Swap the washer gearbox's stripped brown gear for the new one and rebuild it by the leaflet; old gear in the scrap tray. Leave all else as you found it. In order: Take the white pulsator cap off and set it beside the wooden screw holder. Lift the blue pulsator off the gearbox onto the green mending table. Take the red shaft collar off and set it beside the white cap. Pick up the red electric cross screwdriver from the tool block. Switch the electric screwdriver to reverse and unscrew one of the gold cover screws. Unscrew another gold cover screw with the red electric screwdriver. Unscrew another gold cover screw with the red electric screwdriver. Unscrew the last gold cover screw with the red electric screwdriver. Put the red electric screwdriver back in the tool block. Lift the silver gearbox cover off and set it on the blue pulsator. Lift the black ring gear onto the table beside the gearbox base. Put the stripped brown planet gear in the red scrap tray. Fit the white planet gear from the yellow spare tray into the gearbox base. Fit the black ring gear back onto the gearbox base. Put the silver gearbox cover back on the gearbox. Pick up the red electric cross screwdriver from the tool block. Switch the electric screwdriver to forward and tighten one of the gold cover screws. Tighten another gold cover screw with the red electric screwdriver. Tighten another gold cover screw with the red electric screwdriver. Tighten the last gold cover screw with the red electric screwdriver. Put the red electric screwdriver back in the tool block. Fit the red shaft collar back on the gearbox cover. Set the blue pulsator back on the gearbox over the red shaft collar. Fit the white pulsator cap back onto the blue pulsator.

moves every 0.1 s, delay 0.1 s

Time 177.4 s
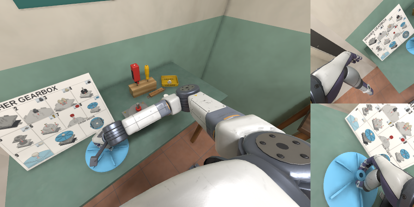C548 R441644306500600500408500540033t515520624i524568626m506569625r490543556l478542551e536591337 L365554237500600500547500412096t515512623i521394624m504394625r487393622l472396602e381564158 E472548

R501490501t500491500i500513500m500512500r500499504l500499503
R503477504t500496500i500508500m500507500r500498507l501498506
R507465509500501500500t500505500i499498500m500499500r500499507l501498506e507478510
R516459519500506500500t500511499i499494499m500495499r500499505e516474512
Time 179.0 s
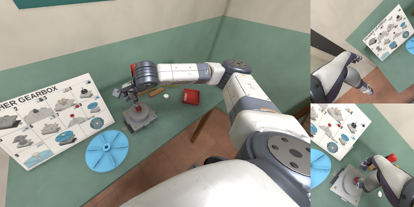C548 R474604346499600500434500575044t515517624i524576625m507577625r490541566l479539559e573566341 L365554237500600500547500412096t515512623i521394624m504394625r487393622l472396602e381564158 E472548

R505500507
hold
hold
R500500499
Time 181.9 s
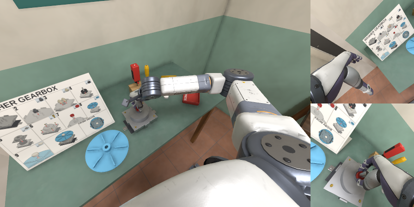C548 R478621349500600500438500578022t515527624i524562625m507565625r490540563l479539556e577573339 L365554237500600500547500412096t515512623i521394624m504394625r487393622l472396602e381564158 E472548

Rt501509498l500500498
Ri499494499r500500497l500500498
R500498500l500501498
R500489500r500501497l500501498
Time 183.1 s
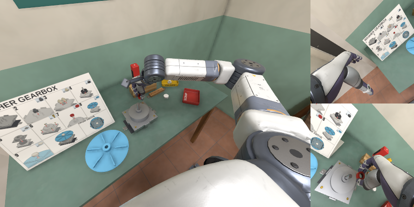C548 R483605357500600500443500582021t515527625i524561626m506564625r490542556l478542551e580564339 L365554237500600500547500412096t515512623i521394624m504394625r487393622l472396602e381564158 E472548

R528533541500510500500
R527536539500511500500
R526537538501511500500e511507493
R525538536501510500500
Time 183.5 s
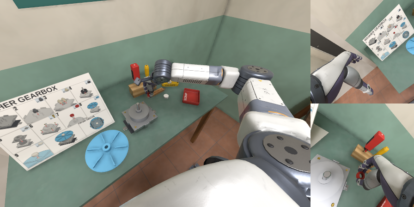C548 R494617372500600500455500589021t515527624i524561626m506564625r490543556l478542551e587568335 L365554237500600500547500412096t515512623i521394624m504394625r487393622l472396602e380564158 E472548

R524540535500509500500
R521543531500507500500
R517544525501506500500
R510539515501504500500
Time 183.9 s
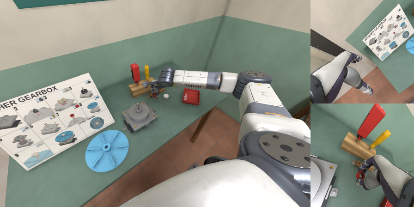C548 R502633385500600500465500594021t515527624i524562626m506564625r490543556l478542551e589572333 L365554237500600500547500412096t515512623i521394624m504394625r487393622l472396602e380564158 E472548

R505531506
R501520501
R500513500
R499508500
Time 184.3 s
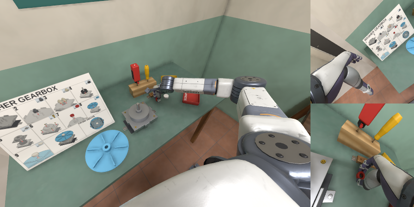C548 R504645388500600500467500595021t515527624i524562626m506564625r490543556l478542551e588577333 L365554237500600500547500412096t515512623i521394624m504394625r487393622l472396602e381564158 E472548

R499507500
hold
hold
hold
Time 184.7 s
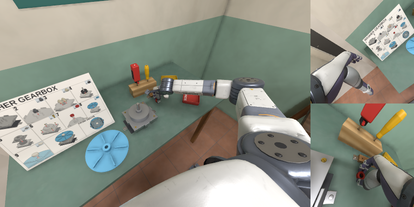C548 R504647388500600500467500595021t515527624i524561626m506564625r490543556l478542551e587578333 L365554237500600500547500412096t515512623i521394624m504394625r487393622l472396602e381564158 E472548

R501500500500501500500t501506499i499497499m500497499
Rt499500500i500499500m500499500
R500500500t500498500i500502500m500502500
R500500500500499500500t500496500i500504500m500504500
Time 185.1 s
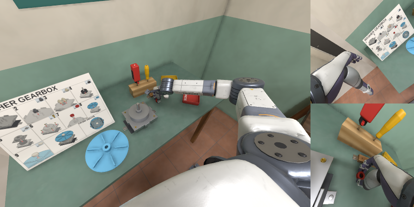C548 R504647388500600500468500595023t515526625i524562626m506565625r490543556l478542551e587578333 L365554237500600500547500412096t515512623i521394624m504394625r487393622l472396602e381564158 E472548

R500497500t500491500i500514500m500511500r500499502l500499501
R500490500t500490500i500514500m500511500r500498506l501497503
R498474501t500494500m500508500r500499505l500499504e502486503
R495459502i500503500m500503500r500499503l500499503
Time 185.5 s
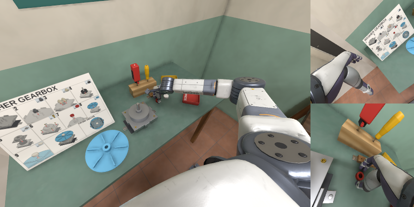C548 R504644388500600500467500595044t515517625i524575626m506576625r490541559l478540553e587578332 L365554237500600500547500412096t515512623i521394624m504394625r487393622l472396602e380564158 E472548

R489447504t500501500r500500502l500499506
R484443505500499500500r500500502
R480441507r500500502l501500504
R479442508499498500500r500500502
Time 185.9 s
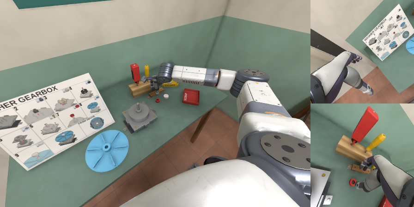C548 R500624390500600501467499594045t515517625i524577626m506577625r490541562l478539559e587571335 L365554237500600500547500412096t515512623i521394624m504394625r487393622l472396602e380564158 E472548

R479442508r500500502e481478512
R479442508500498500500r500500502
R477443509r500500502
R473446511500498500500
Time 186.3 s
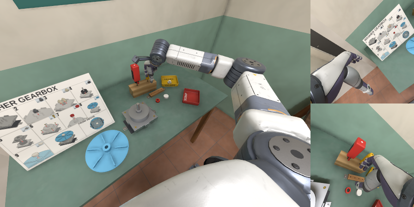C548 R492602393500600500465500594045t515517625i524576626m506577625r490541565l479539559e580563339 L365554237500600500547500412096t515512623i521394624m504394625r487393622l472396602e381564158 E472548

R464456514500498500500
R456468517500498500500
R457482517500498500500
R465491514500498500500
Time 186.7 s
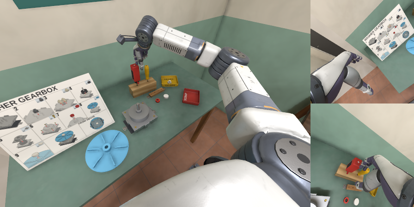C548 R477586399500600500462500593045t515517625i524576626m506577625r490541566l479539559e565557344 L365554237500600500547500412096t515512623i521394624m504394625r487393622l472396602e381564158 E472548

R480497508
hold
R500500500501500500500
R501500500
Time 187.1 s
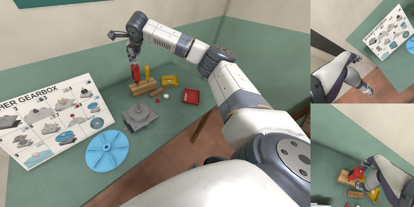C548 R470585401500600500461500592045t515517625i524576626m506577625r490541566l479539559e554555346 L365554237500600500547500412096t515512623i521394624m504394625r487393622l472396602e381564158 E472548

hold
Rt500499500i499502500
Rt500493501i499509501m500504501r500500503l500499501
Rt500483501i498517501m499514501r499501526l502497513
Rt500475499i498523499m499523500r497526551l499509538
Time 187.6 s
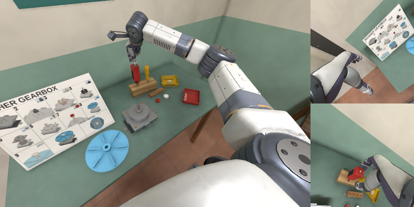C548 R470585401500600500461500592052t515513625i523582627m506579626r490540568l479539560e554555346 L365554237500600500547500412096t515512623i521394624m504394625r487393622l472396602e381564158 E472548

Rt500478497i498520497m498524499r495556551l495541547
Rm499516499r498563529l491566528
Rm499508499r500537507l492554506
Rr502517498l499524496
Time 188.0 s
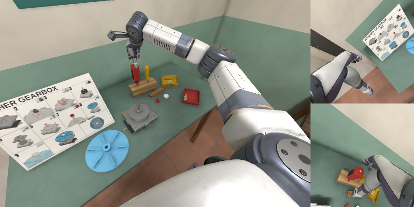C548 R470585401500600500461500592096t515489623i521605624m504605626r486596624l473587609e554555345 L365554237500600500547500412096t515512623i521394624m504394625r487393622l472396602e381564158 E472548

Rr501507498l501507497
Rr500506499l501504498
Rl500505497
hold
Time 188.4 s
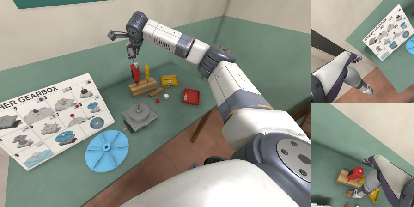C548 R470585401500600500461500592096t515488623i521605624m504606625r488606622l472602604e554555346 L365554237500600500547500412096t515512623i521394624m504394625r487393622l472396602e381564158 E472548

Rl500502499
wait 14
R498505507500495500500t500516501i500484501m500488500r500488500l500491505
R496511514500491500500
R496516518500489500500t500509501i500491501m500488500r500489500l500491504e494503501
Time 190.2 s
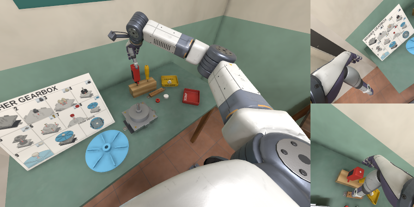C548 R470586403500600500457500591087t515496624i521597625m504600625r488600622l472600605e554556346 L365554237500600500547500412096t515512623i521394624m504394625r487393622l472396602e381564158 E472548

R496518518500489500500t500504500i500497500
R497521512500492500500m500495500r500496500l500498501
R498525506t500508500i500496500m500501500r500496500l500498501
R500528502t500501500i500499500m500498500
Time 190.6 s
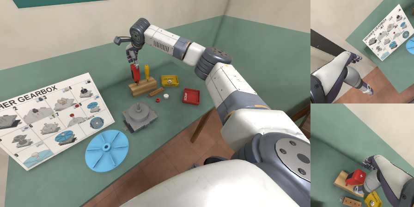C548 R468593409500600500446500584072t515503624i521590625m504591625r488592622l472594607e552557346 L365554237500600500547500412096t515512623i521394624m504394625r487393622l472396602e380564158 E472548

R501530500t500506500i500495500m500495500r500496500l501492502
R500529500t500505500i500495500m500495500r500496500l500492501
R500525500i500495500m500495500r500496500l500493501
R500516500t500505500i500495500m500495500r500495500l500496500
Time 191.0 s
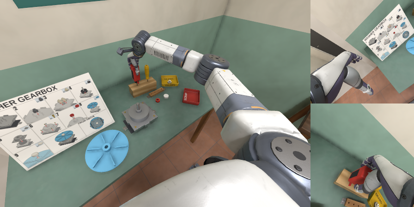C548 R468604409500600500446500584061t515510624i521585625m504587625r488587622l473585609e552563345 L365554237500600500547500412096t515512623i521394624m504394625r487393622l472396602e380564158 E472548

Rt500504500i500495500m500495500r500495500l500495500
Rt500504500i500495500m500495500r500495500
Rt500504500i500495500m500495500r500495500l500496500
Rt500504500i500495500m500495500r500495500l500496500
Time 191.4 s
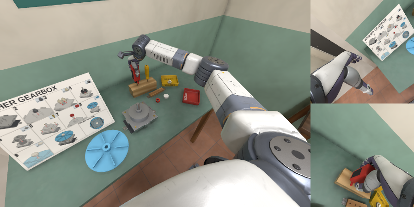C548 R468607409500600500446500584051t515514624i521579625m504582625r488582622l472580609e552565345 L365554237500600500547500412096t515512623i521394624m504394625r487393622l472396602e380564158 E472548

Ri500495500m500495500r500495500l500496500
Rt500504500i500495500m500495500r500495500l500496500
Ri500495500m500495500r500495500l500496500
Rt500504500i500499500m500495500r500494500l500495500
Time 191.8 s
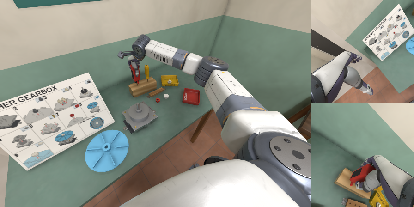C548 R468607409500600500446500584041t515518624i521574626m504575625r488575622l472575609e552565345 L365554237500600500547500412096t515512623i521394624m504394625r487393622l472396602e380564158 E472548

Rt500499500m500495500r500494500l500495500
Rt500505499i500496499m500499499r500494500
Rt501518497i500489498m500496499r500496500
Rt502532491i499484496m500494498r500496499
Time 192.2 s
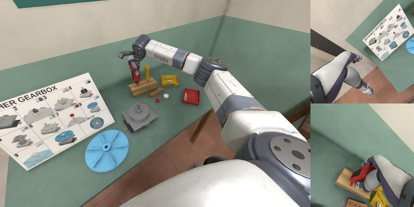C548 R469607409500600500446500584039t515518624i521572625m504572625r488569622l472570609e552565345 L365554237500600500547500412096t515512623i521394624m504394625r487393622l472396602e380564158 E472548

Rt502527493i499487497r500496499
Rt502525494i499486497m500493498l500498500
Ri500485497
Rt501525493
Rt501526493i500484496r501495499
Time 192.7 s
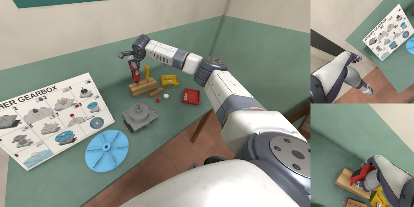C548 R468607409500600500446500584037t516521624i521572625m504572625r487569622l472568609e552565345 L365554237500600500547500412096t515512623i521394624m504394625r487393622l472396602e380564158 E472548

Rt501527492m500492498
Ri499483496
Rt501528492 L500501501500501499500
L500503503501501498500
Rt501529491 L500504504501502497500
L501505505502502496500e500505501
L501506507502503495500e498506505
